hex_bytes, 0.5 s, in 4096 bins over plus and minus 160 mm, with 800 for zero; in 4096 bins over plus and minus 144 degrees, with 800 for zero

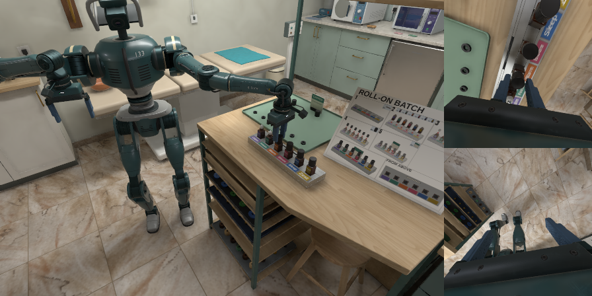R -572 454 838, 0 100 0, -97 0 -22, 110. L 209 588 854, 0 100 0, -78 0 -62, 32. Base. Camera 685, -2 60 80, 100 4 0

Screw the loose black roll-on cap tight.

8008008008008008000007FE8078017FF803477B5F800800800
